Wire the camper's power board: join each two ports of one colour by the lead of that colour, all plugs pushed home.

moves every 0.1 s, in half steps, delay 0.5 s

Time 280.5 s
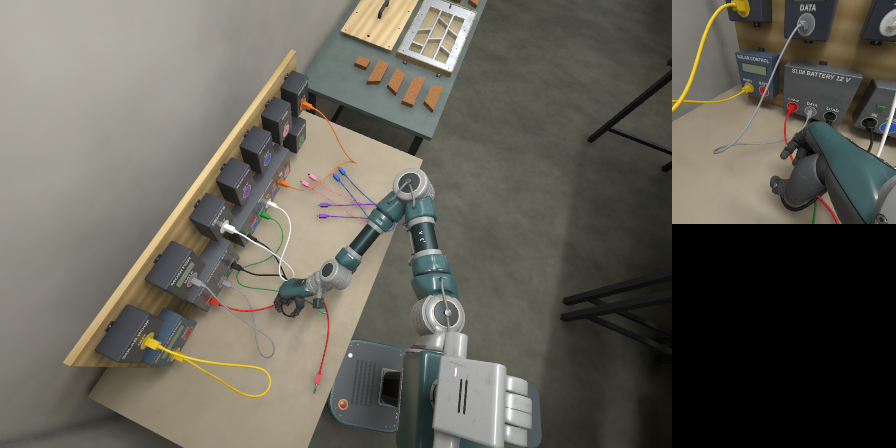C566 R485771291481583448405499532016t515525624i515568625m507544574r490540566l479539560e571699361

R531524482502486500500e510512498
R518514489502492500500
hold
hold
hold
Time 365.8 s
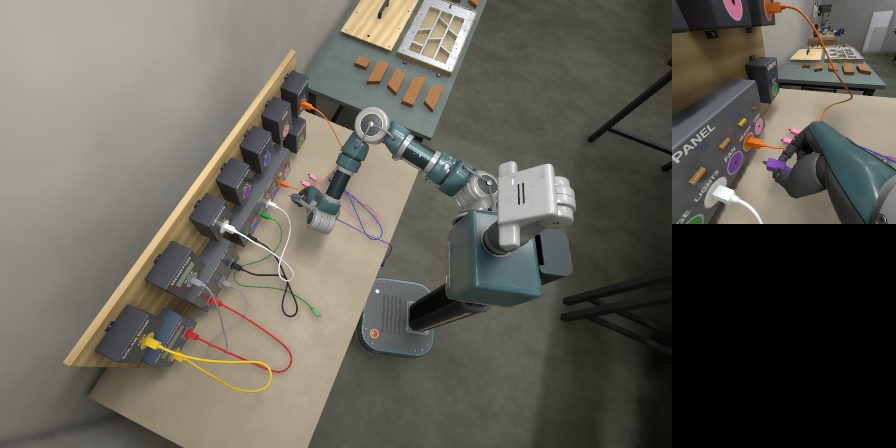C566 R487778393443578526541500591000t517537623i516559625m507545562r490543556l478542551e543692407

hold
R502498498
Rt502513496r500499500
hold
hold
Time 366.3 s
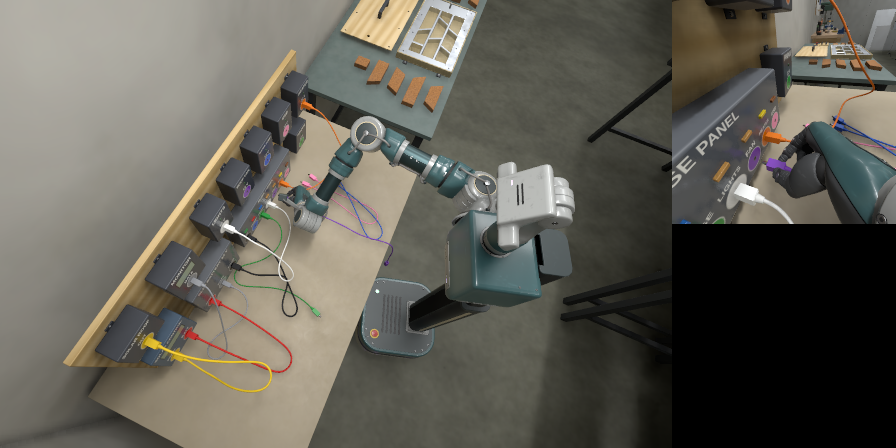C566 R479782395443578525541500591000t516537623i516559625m507545562r490543556l478542551e542697405

hold
hold
hold
hold
hold
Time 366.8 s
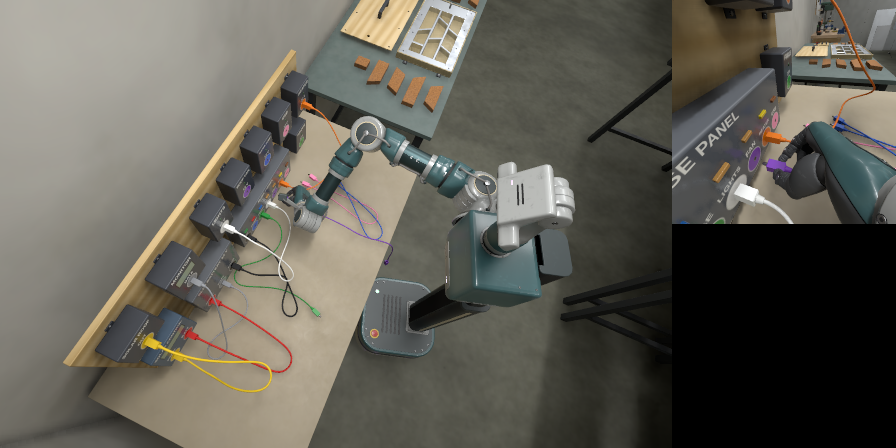C566 R479782395443578525541500591002t516536624i516559625m507546562r490543555l478542551e542697405

hold
hold
hold
hold
hold
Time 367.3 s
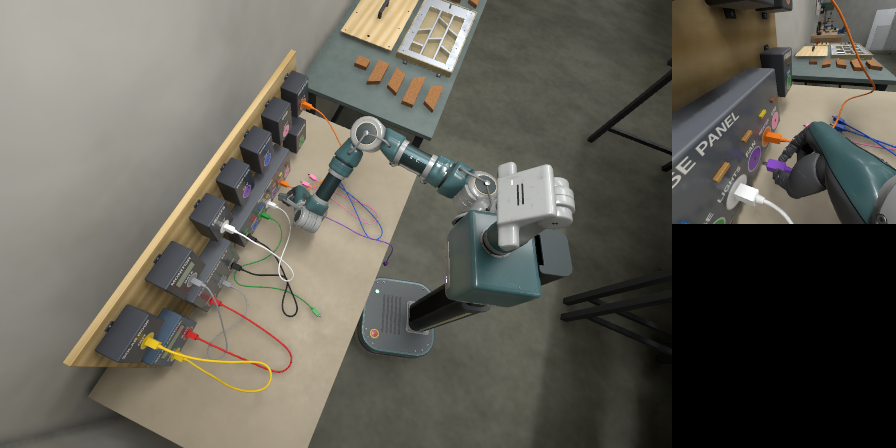C566 R479782395443578525541500591002t516536624i516559625m507546562r490543555l478542551e542697405

hold
R509490492502498500500
R518478486502496500500
R533460479500494500500
R544442473500492500500
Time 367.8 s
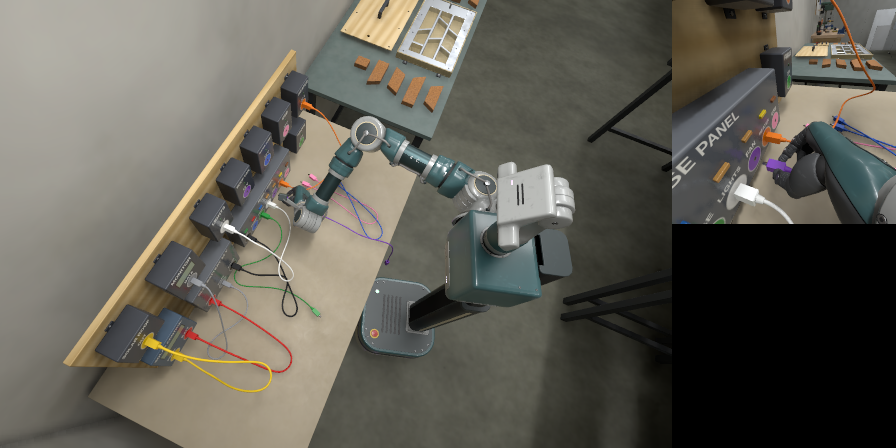C566 R479782395443578525541500591002t516536624i516559625m507546562r490543555l478542551e542697405

R549424468500488500500t502516494i502485495
R548412466500486500500t502519492i503482493
R543404467500486500500t503523491i504479491
R537400470500486500500t503525489i505475489
R530398474500486500500t503528487i505472486
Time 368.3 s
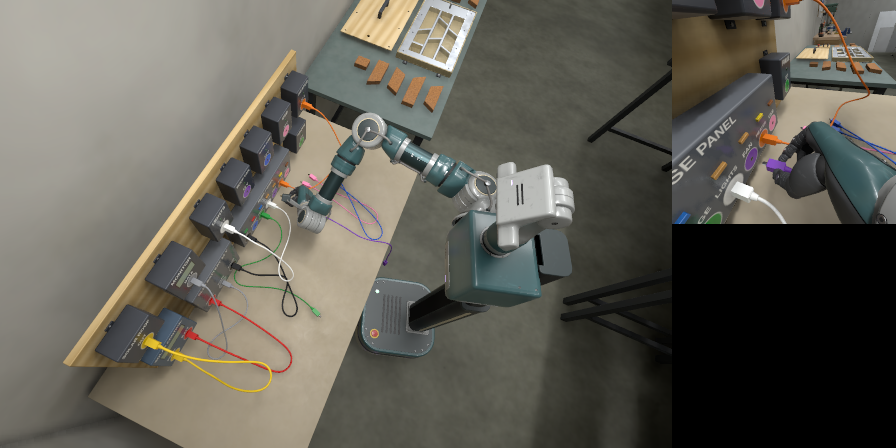C566 R482778393442578524538500592002t516536624i516559625m507546562r490543555l478542551e543694407

R526396479500488500500t504530485i506469484e533440514
R522394479502488500500
R522394479500488500500
R522394479500488500500
R521394480500486502500
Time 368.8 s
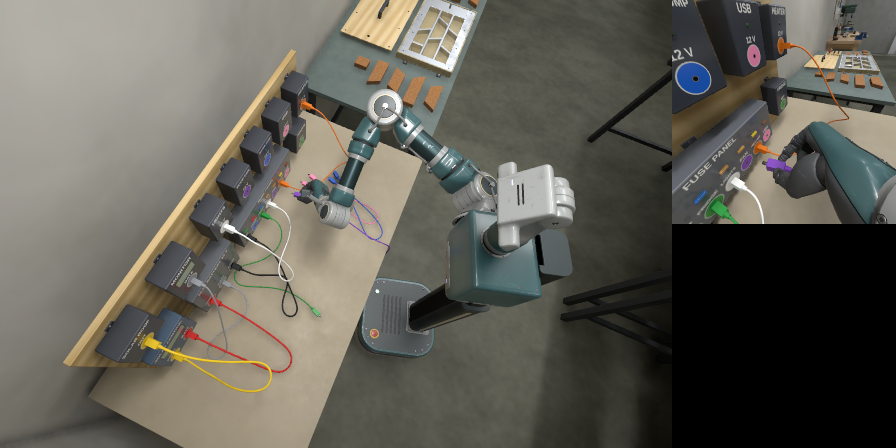C566 R494754385439578516526500597001t516537623i516560625m507546562r490543555l478542551e551679413

R521394480500486502500e549440503
R519392482500488502500e555430498
R519392482501488504500e553444498
R517394482501490504500e553450498
R515394485501490504500e556450493
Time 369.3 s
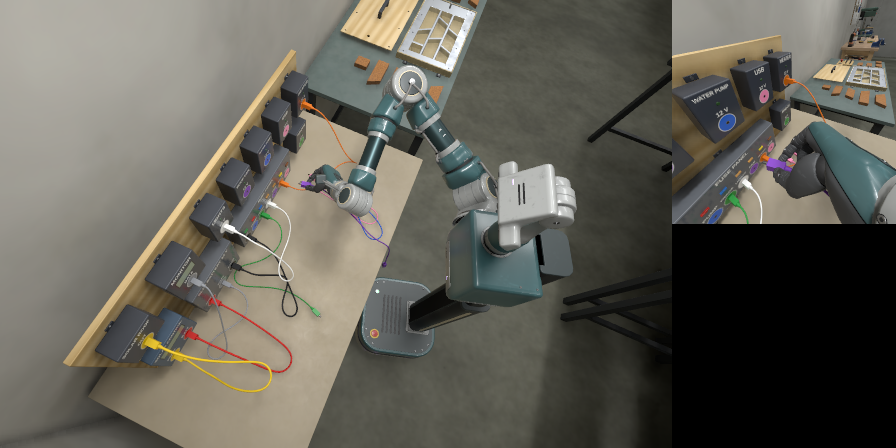C566 R499729380438578510516500599000t516537623i516560625m507546562r490543555l478542551e561664418

R515392483501490506500e550460496
R515392485501490506500e543472500
R514392487501490506500e539478501
R512392488499490506500e534480497
R511392486500490508500e530482496
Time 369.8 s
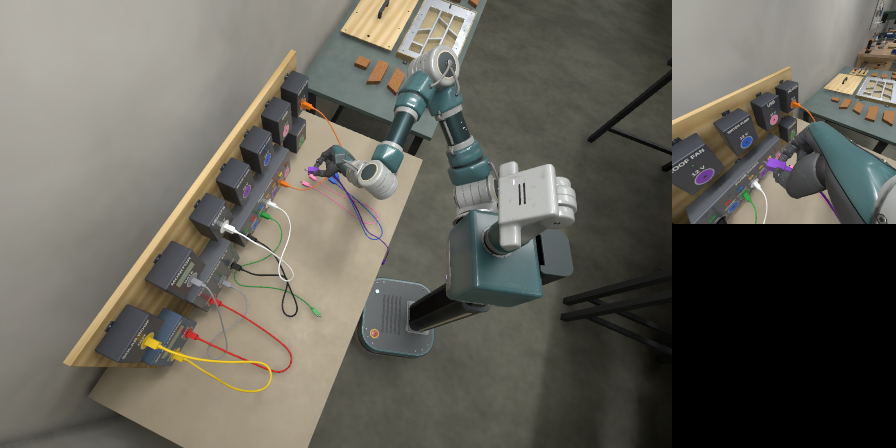C566 R504700375436577502504500600000t516537623i516560625m507546562r490543555l478542551e575648418

R513392485500490508500e527480493
R513392485499490506500e524480489
R513394481499492506500e519478484
R513404475500492508500e512476477
R511434453501494506500e502474469
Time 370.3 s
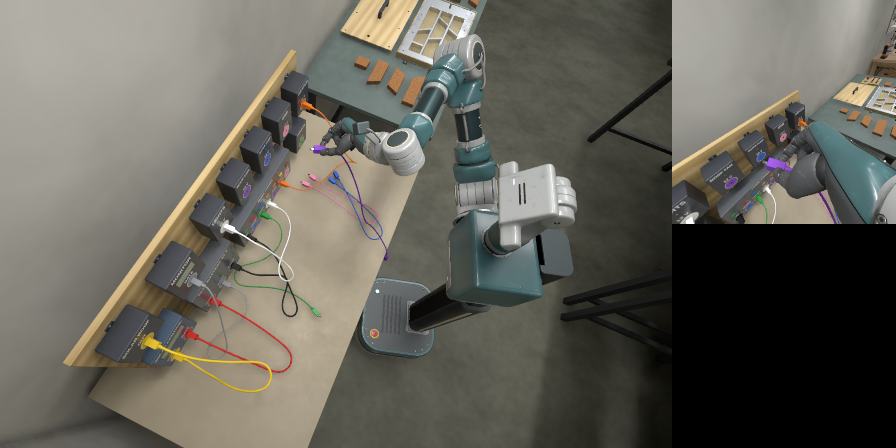C566 R508667372432573495493500600000t516537623i516560625m507546562r490543555l478542551e586639416

R509472433501496504500e490474461
R505520422500500502500e480478459
R501560422500504498500e472484461
R500580427499506496500t504527487i506472486e465488458
R501586431501506496500t503524489i505475488r500501500e461490455
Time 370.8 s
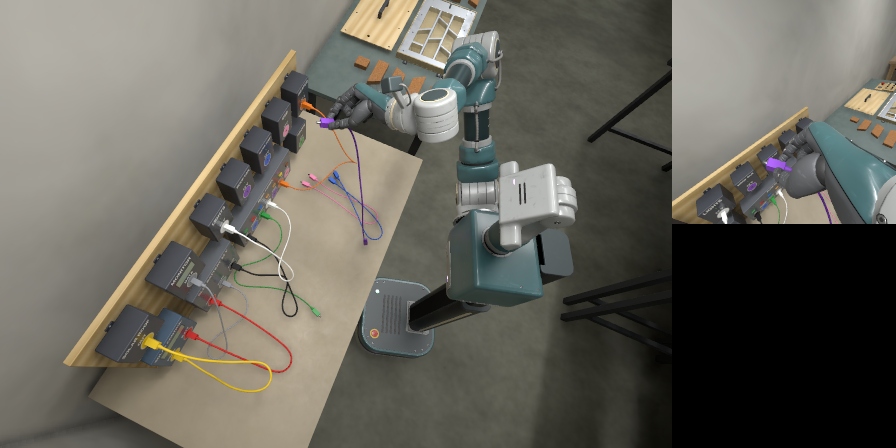C566 R510641368429569489486501599000t516537623i516560625m507546562r490543555l478542551e592632412

R500588437501504496500t503525489i505473488e459494457
R498594449501500494500t504528486i506470485e459502467
R497600476501494494500t503525488i505473487
R495600507501488494500t502522491i504476489
R493592540500480492500t503525489i505473487
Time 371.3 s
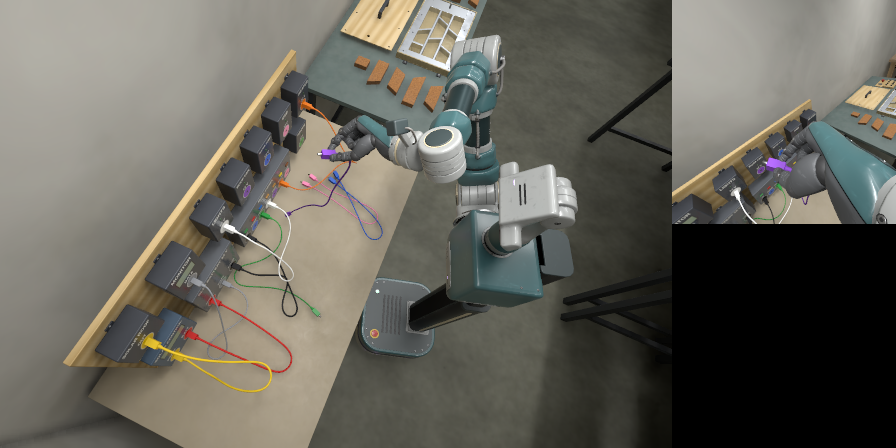C566 R511646348428569490486500599000t516537623i516560625m507546562r490543555l478542551e586626399

R492582563500476492500t504528487i505470485
R492576575501476494500t504530485i505469483e519564598
R492574577503478495500i506469484e523576599
R493576569503482495500t504527487i506472486e519580586
R493584560503490495500t504530485i506469484
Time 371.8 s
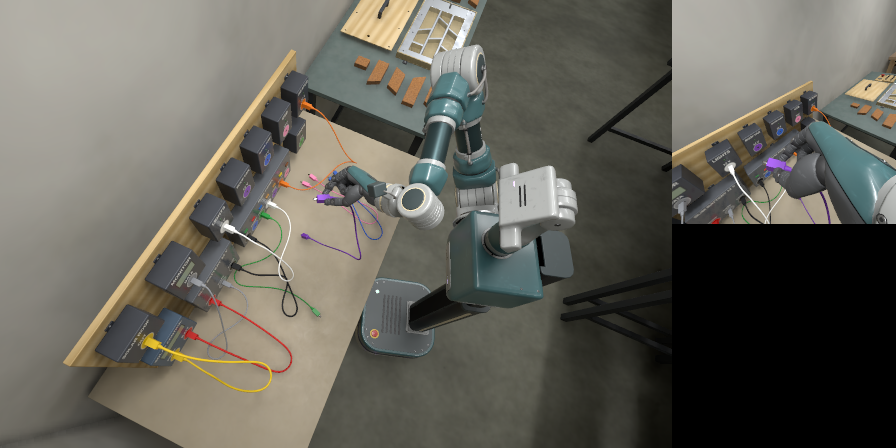C566 R510672339432572489484499599000t516537623i517560625m507546562r490544556l478542551e576629395

R493592548501502496500
R495596536502512498500
R496600521502522498500t503527487i505472486
R496604513502530498500t502519492i503479491e433524472
R495606507500534500500t502512496i502486495r500500499e423526460
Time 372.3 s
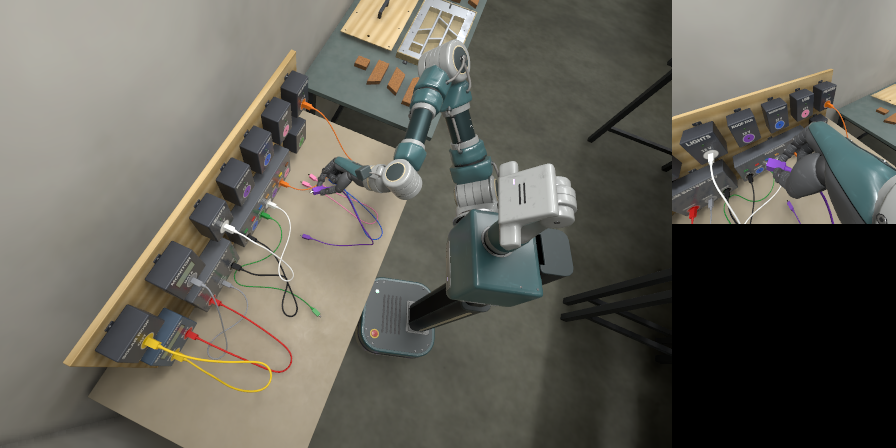C566 R507694359440576476464500593000t516537623i516559625m507546562r490544556l478542551e579647420

R497606505500536500500t502514495i503484494
R497606507500536500500t502513496i503486495
R497604507500536500500i502486495
R494602509500536500500
R489602514500534500500r500500501
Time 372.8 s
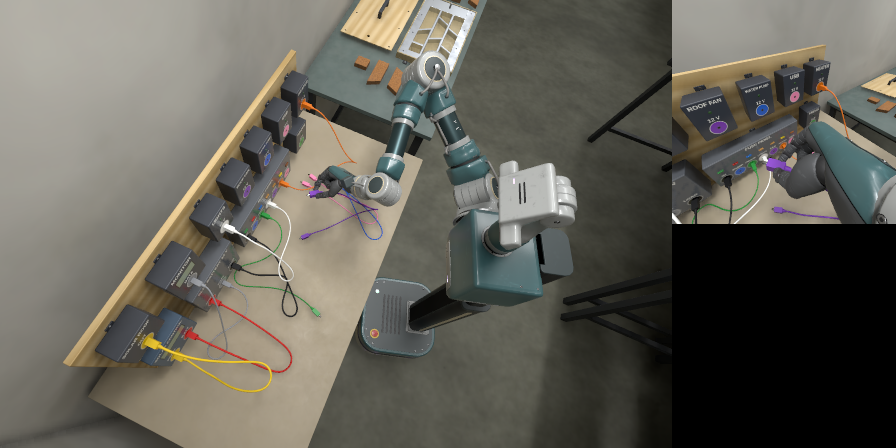C566 R506718368440578483473500596000t516537623i516560625m507546562r490544556l478542551e570658422

R480598524500532500500e462566473
R470590534500530500500t502516494i503485494
R457576549500526500500t502519493i504481493
R446562559500520500500t502522491i504478491
R442550560500516500500t502525489i503475489
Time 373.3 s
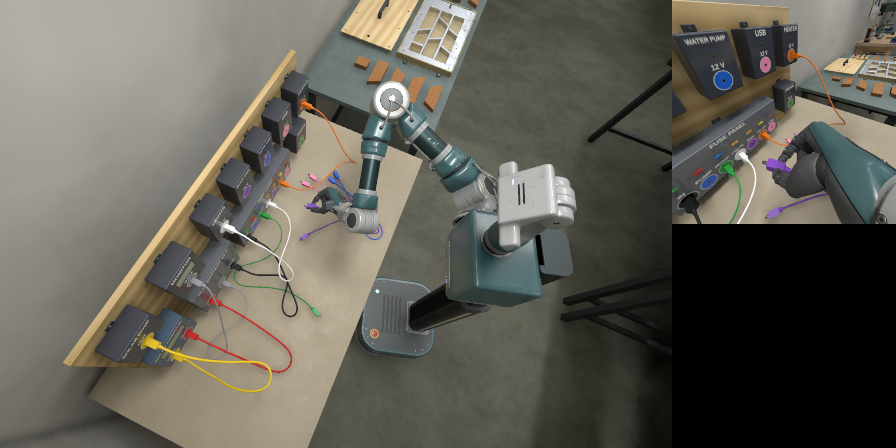C566 R504750372437578506509500600002t516536624i516559625m507546562r490544555l478542550e549674410

R439542555500512500500t503528487i502472486e498540500
R443530542500506500500t506531484i503469483e501542506
R455520529500502500500t507531485
R469510516i505470484
R481504506t506528487i505473486r500500499
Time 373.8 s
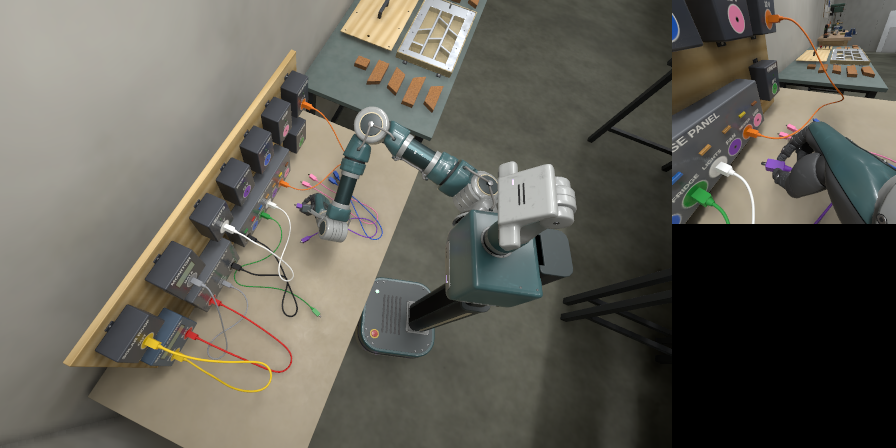C566 R495772382441578521534500594001t516536624i518559625m507546562r490544556l478542551e543689406

R492500500t504525489i504476489
Rt503517493i503483493
Rt502513495i501487495
Ri501487495
Rt502514495
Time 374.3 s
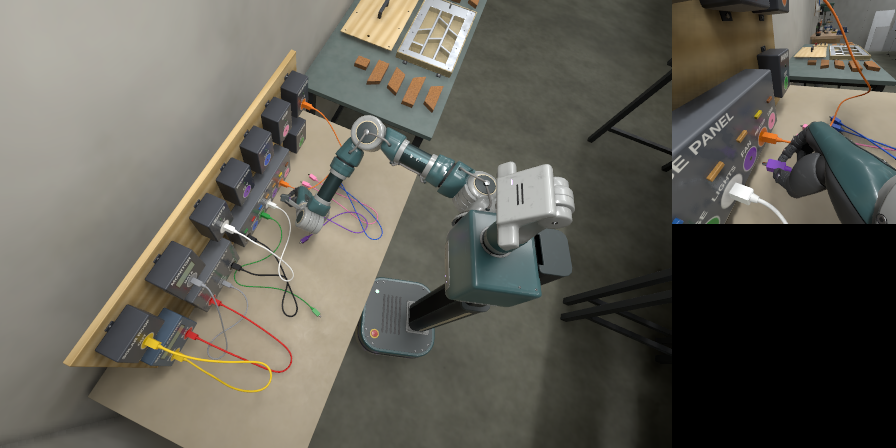C566 R480782395443578526541500591001t516537624i516559625m507546562r490544556l478542551e542697405

Rt502515495i503485495
R502496500500504498500t502518493i503482493
R502492500497506494500t502519493i503481493
R502492498496506491500
R502492498496506491500
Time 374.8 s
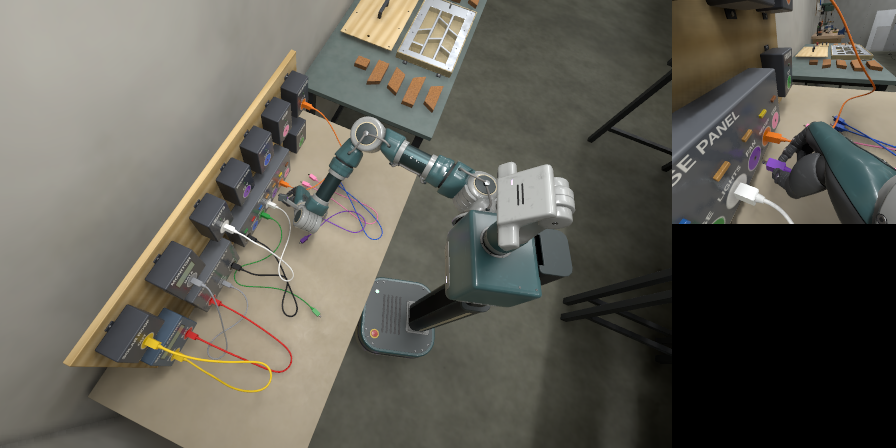C566 R479782395443578525541500591002t517536624i516559625m507546562r490543555l478542551e542698405

R502494498497506494500
R502496498
hold
hold
R496498501500498498500
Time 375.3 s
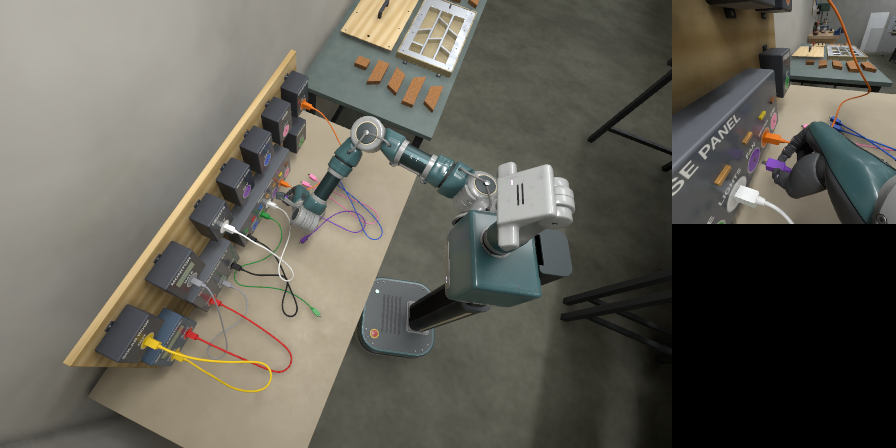C566 R479782395447581526544500590001t517536624i517559625m507546562r490543555l478542551e542697405

R489496504499498496500
R487496505
R488498502
R490498502
R492498502
hold
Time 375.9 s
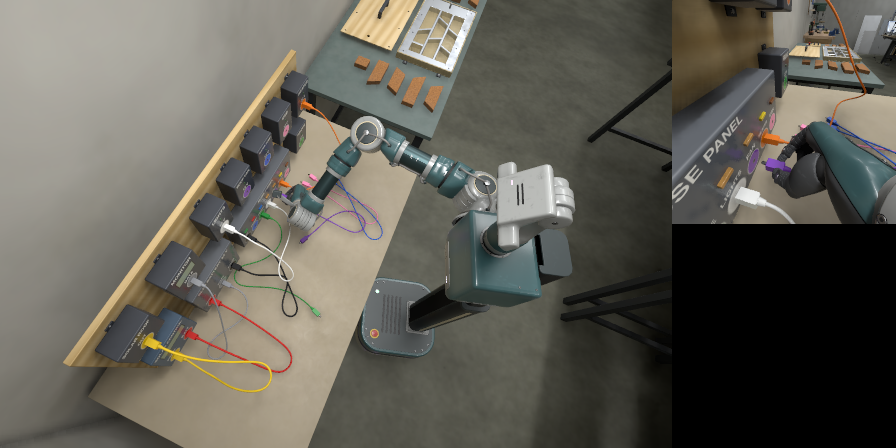C566 R478781396450583526546500589001t517536624i517559625m507546562r490543555l478542551e542697404

Rt503521492i502478491
Rt504525489i504474488
Rt504525490i505476489
R500498498t505528487i506472486
R499498496501504504500t505534483i507467482
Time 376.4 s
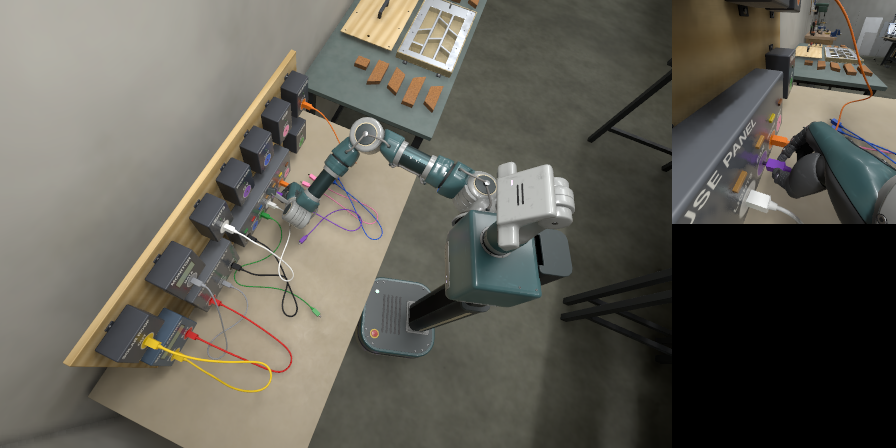C566 R475781397451583525545500589001t517536624i517559625m507546562r490543555l478542551e541697404

R499500494503508506500t506538479i509463478
R495502495503508506500t506541475i509460474
R489500496503506504500t507543473i510458472
R487498496i510458471
R485500499t507540475i511456470
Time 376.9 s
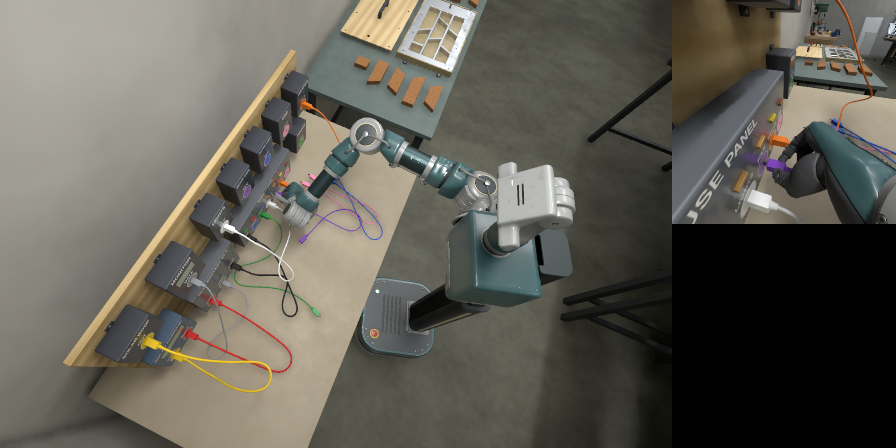C566 R475781397451583525545500589001t516537624i516559625m507546562r490543555l478542551e541697403

R488500500500500502500t506537476
Rt506535478i512452469
hold
Rt506533479i512451468
R490498502t506533480i512451469
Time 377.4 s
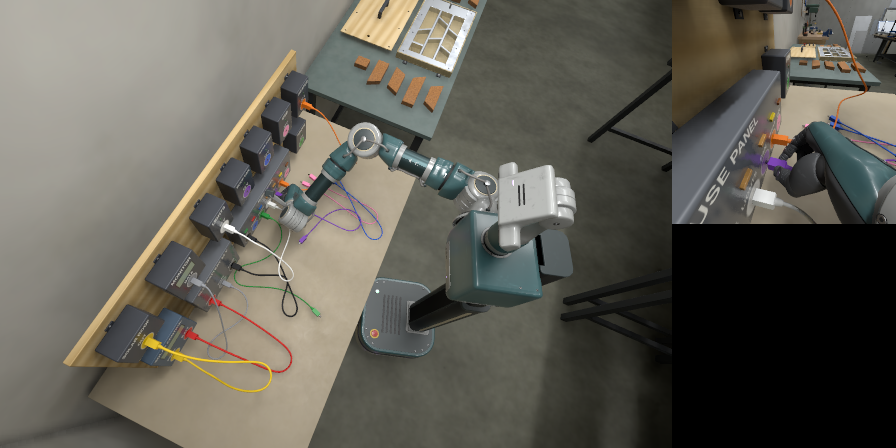C566 R474781396450581530550499586000t517540622i515562625m507546562r490543555l478542551e539699400

R486500503t505532481i511452470
R482502501
R476502501t505530482i511452471
R475502499
R481500498t509527484
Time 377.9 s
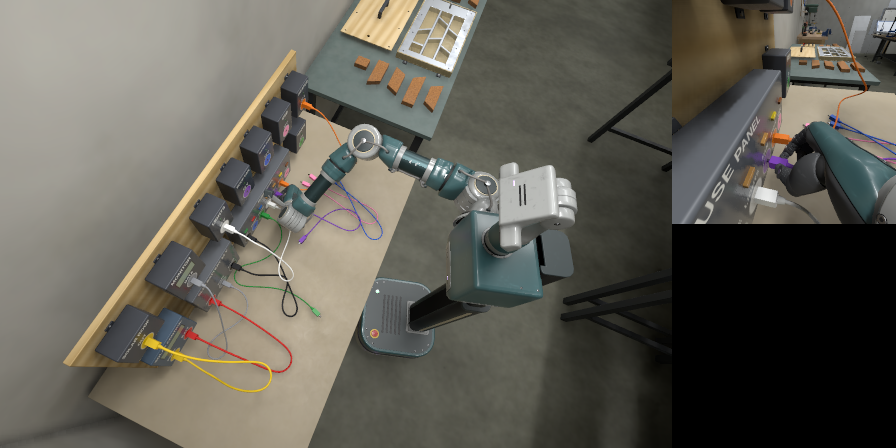C566 R473781396450581530551500586000t516543621i515564625m507546562r490543555l478542551e539699400

Rt508530481i510452474
hold
hold
R498498500t504515493i505472491
R511498502t500498501i500498500
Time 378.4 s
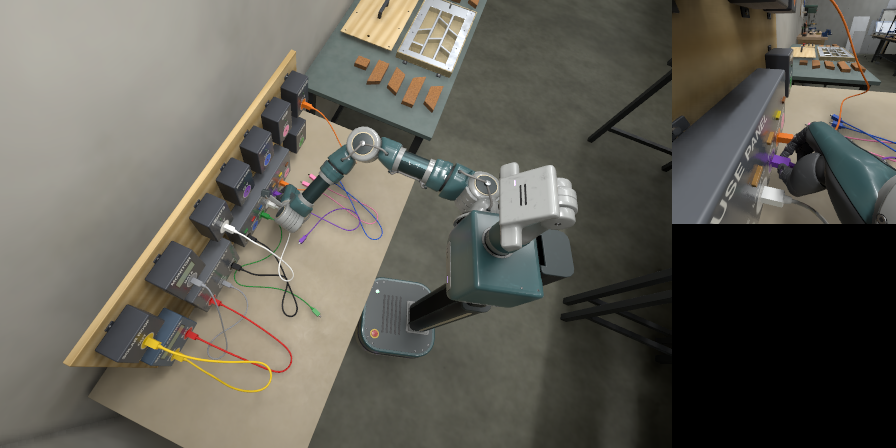C566 R471782396451581530551499586000t513546620i515567625m507546562r490543555l478542551e538701398

R510498500t500498501i500500499
R506496499t500498500i499501500
R507488497t500498499i500501499
R513480493t500497500i500501500
R524466487500492502500t500498500
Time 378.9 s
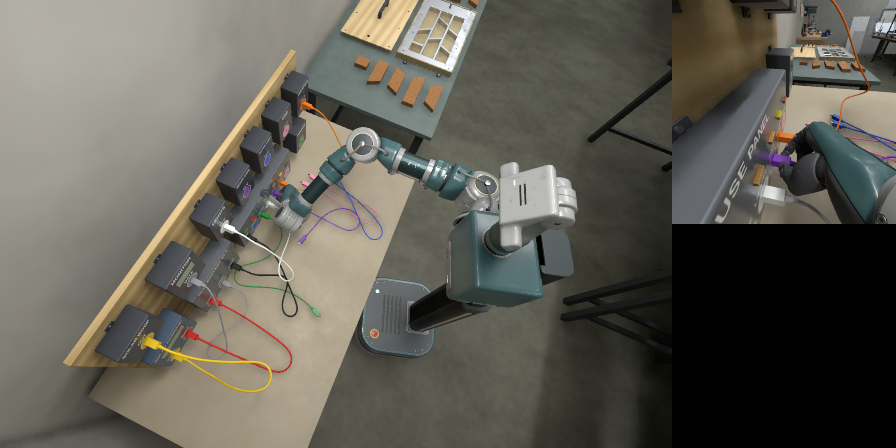C566 R470782396450581530551499586000t513548619i514569625m507546562r490543555l478542551e538700398

R533458481500482502500t500493502m500499503r500499502l500499501
R541462478500466502500t501489503i500498500m500498507r500496504l500498505
R542474474502452502500t502488503i501497500m500498507r500499505l500499504
R541486472503444504500t502491502i501496500m500499507r500499503l501498504
R537496472501442504500i500497500m500500502r500501504l501499504e545488554
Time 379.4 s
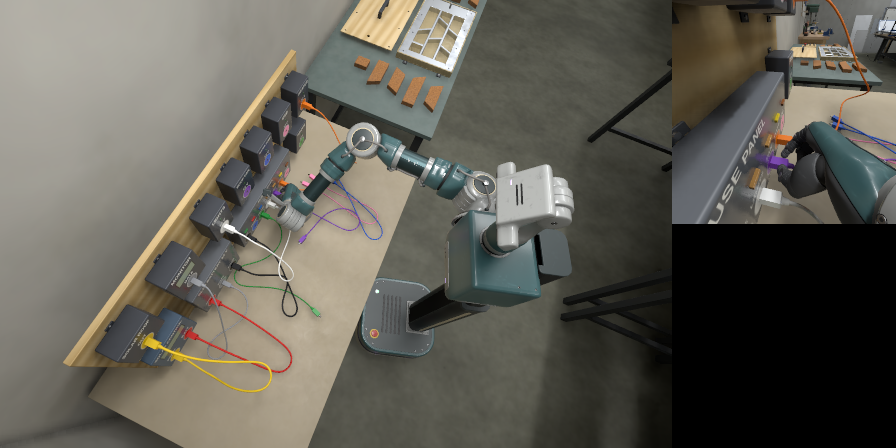C566 R472779396449581530550500587001t513543620i515571625m507546562r490543555l478542551e539698400

R534500475500444502500t501497501m500500502r500500504l501499504e549506556
R530500478500448502500m500500502e551506553
R526500479501458504500r500500502e545510544
R519498482501466504500m500500502l500500501e542514539
R514500487500476502500r500499501e532514526
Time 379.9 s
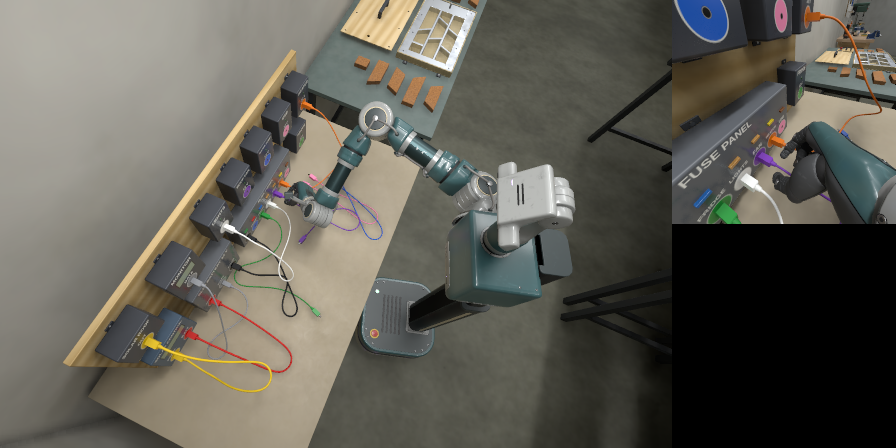C566 R482771390440579511517500598011t514530624i515569626m507543570r490541560l478540555e547689412

R509498492498486500500r500499501
Rm499501501
hold
hold
B500504497
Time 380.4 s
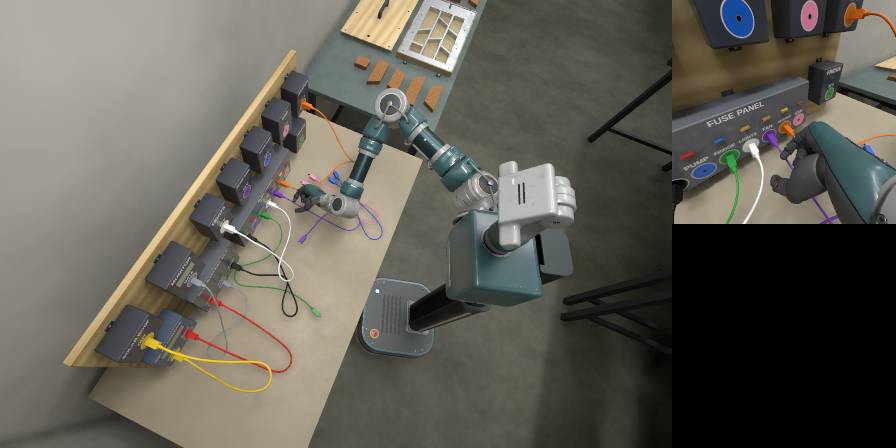C566 R489772383440578484474499596013t515527624i515567626m507543573r490541565l479539559e560690425

B501515487
B502530474
B503544462
B503553454
B504558450
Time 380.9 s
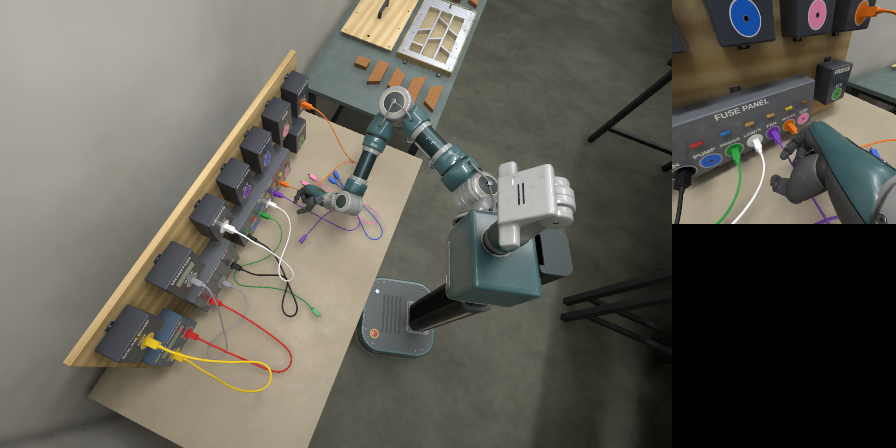C566 R490771382441578479468500595014t515527625i515567626m506544574r490540566l479539560e562691427

B504557451
B504550456
B503539465
B502526476
B501511490
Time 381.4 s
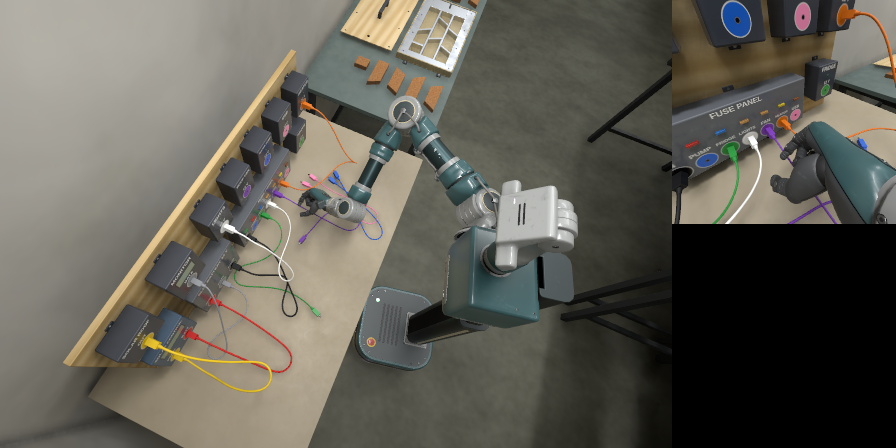C566 R494771379439578486478500598014t515527625i515567626m506544574r490540566l479539560e570691415

hold
hold
hold
hold
hold
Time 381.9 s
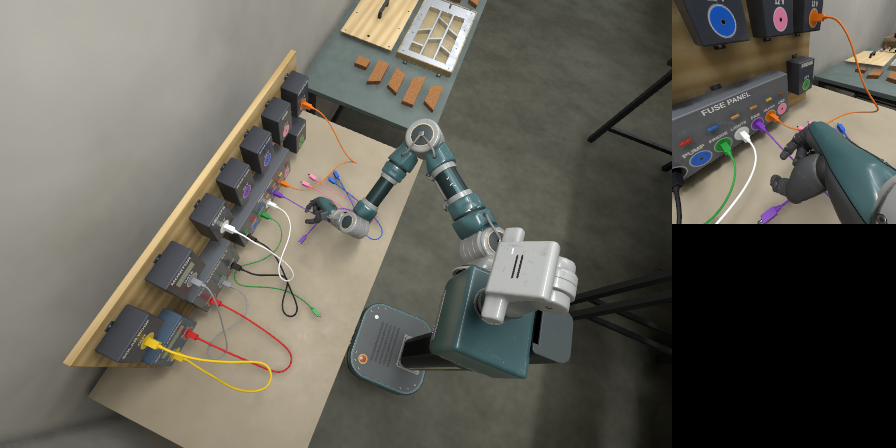C566 R499771373437578496493500600014t515527625i515567626m506544574r490540566l479539560e581691398

hold
hold
hold
hold
R496492500500496500500t500502500i500497500
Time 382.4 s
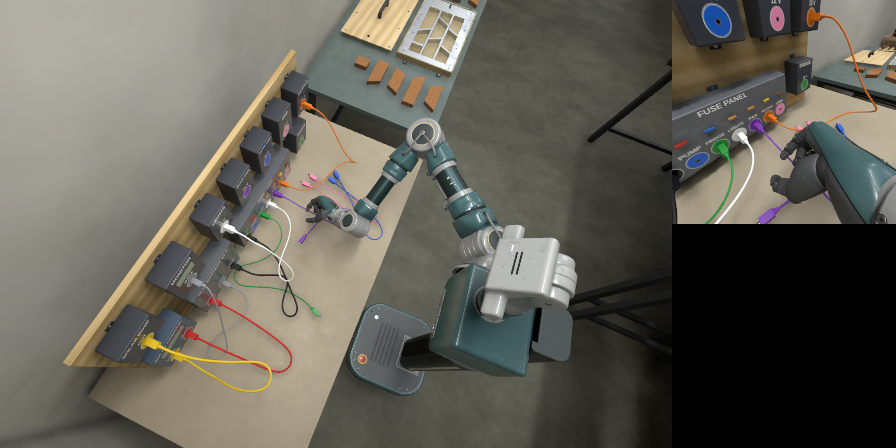C566 R499772374437578495493500600014t515527625i515567626m506544574r490540566l479539560e581691398

R487484506500490500500t500506499i500495499e521506507
R476474514500480500500t501517495i502484495m500500498r500500498l500501498e541504516
R470470521500472500500t500505499i501494499m501500500r499500500l500501500e551504518
R473472518501462502500t500496501i500504501m500500501r500500501e557512517
R485488510503454501500l500500501e564522518
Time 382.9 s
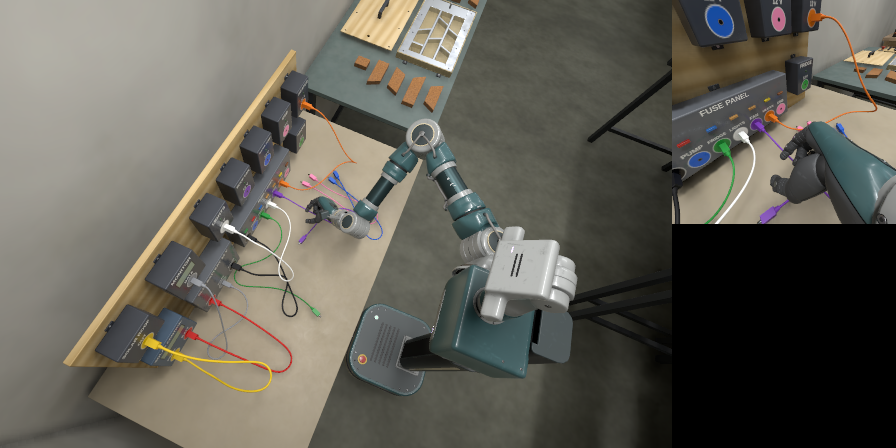C566 R499771374437578495493500600014t515527625i515567626m506544574r490540566l479539560e581691398

R504522500503448501500i499505501e563534516
R523554487500448500500
R529564482500456500500e563574505
R527562482500466500500e560590500
R528562489500470500500e549572496
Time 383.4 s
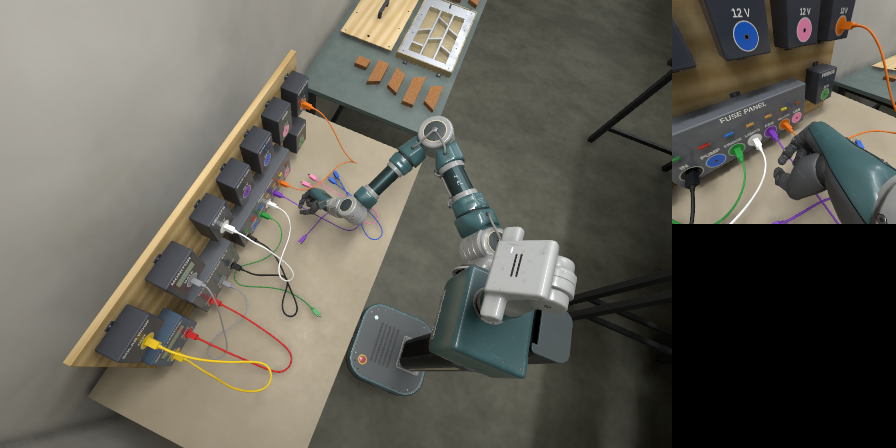C566 R493766377440578482472501596001t515535623i516559624m506544574r490540565l478540559e591692401

R525556488501472502500e530546494
R520548486501476502500e517534494
R514536489500484500500
R509522491500490500500
R505508493
